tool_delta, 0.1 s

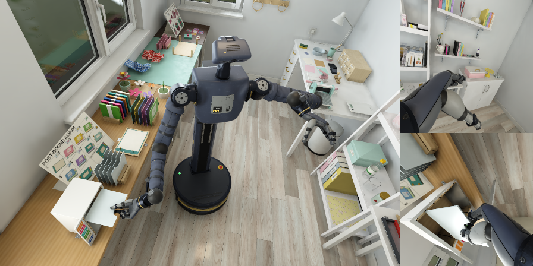R -334 1062 455, -97 -8 -21, -8 100 2, 0, tips 15 40 124, 24 54 126, 6 54 125, -10 43 56, -22 42 50. L 585 713 644, -5 58 -81, -96 20 21, 96, tips 15 12 123, 21 -106 124, 4 -106 125, -13 -107 122, -28 -104 102. Base. Camera 1263, 6 74 68, 100 -8 0

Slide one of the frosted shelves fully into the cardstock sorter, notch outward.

R502501504500500500500t501512495i498493497m500495497r500500500l500500500 L500500500
